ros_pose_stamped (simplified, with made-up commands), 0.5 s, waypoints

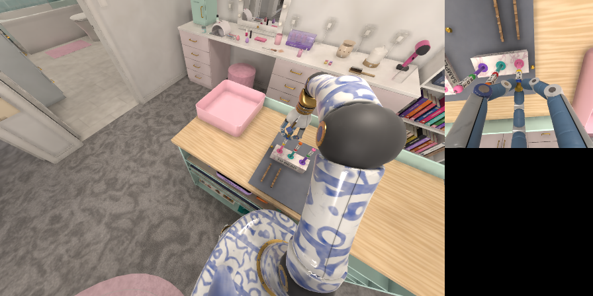R 522 172 190, 0 -1 -100, 61 79 0, 10, tips 0 -13 147, 11 7 147, -11 7 146. Base. Camera 0 190 716, 47 31 -83, 55 -83 0
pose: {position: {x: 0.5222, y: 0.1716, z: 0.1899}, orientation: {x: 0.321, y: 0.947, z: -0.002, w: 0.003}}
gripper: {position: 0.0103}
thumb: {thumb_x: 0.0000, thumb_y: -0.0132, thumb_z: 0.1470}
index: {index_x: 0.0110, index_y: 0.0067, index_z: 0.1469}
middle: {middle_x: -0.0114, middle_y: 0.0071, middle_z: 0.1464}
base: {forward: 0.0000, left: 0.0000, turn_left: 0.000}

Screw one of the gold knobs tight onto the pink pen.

pose: {position: {x: 0.5218, y: 0.1719, z: 0.1898}, orientation: {x: 0.775, y: 0.632, z: -0.001, w: -0.001}}
gripper: {position: 0.0000}
thumb: {thumb_x: 0.0000, thumb_y: -0.0099, thumb_z: 0.1454}
index: {index_x: 0.0071, index_y: 0.0055, index_z: 0.1449}
middle: {middle_x: -0.0083, middle_y: 0.0060, middle_z: 0.1454}
base: {forward: 0.0000, left: -0.0001, turn_left: 0.000}
